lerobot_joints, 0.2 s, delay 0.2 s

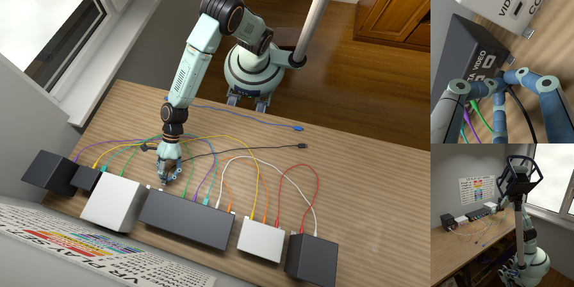R joints 21 25 101 111 21 59, 648 -172 830, 78 1 -63, -63 0 -78, 5, tips 0 -3 140, 14 3 144, -14 2 144. Torso joints 97. Base. Camera 796 126 1649, -38 -18 -91, -31 95 -6
{"j1.pos": 20.9, "j2.pos": 24.7, "j3.pos": 101.1, "j4.pos": 110.7, "j5.pos": 20.7, "j6.pos": 58.5, "grip.pos": 4, "thumb_x.pos": 0.0, "thumb_y.pos": -3.4, "thumb_z.pos": 139.8, "index_x.pos": 14.2, "index_y.pos": 2.6, "index_z.pos": 143.8, "middle_x.pos": -13.9, "middle_y.pos": 2.4, "middle_z.pos": 143.8, "t1.pos": 96.7, "forward.pos": 0.0, "left.pos": 0.0, "turn_left.pos": 0.0}

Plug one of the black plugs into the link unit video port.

{"j1.pos": 20.4, "j2.pos": 26.4, "j3.pos": 99.1, "j4.pos": 114.4, "j5.pos": 21.1, "j6.pos": 55.4, "grip.pos": 11, "thumb_x.pos": 0.0, "thumb_y.pos": -0.4, "thumb_z.pos": 137.8, "index_x.pos": -22.9, "index_y.pos": -6.3, "index_z.pos": 113.8, "middle_x.pos": 23.1, "middle_y.pos": -6.6, "middle_z.pos": 112.8, "t1.pos": 96.7, "forward.pos": 0.1, "left.pos": 0.0, "turn_left.pos": 0.0}
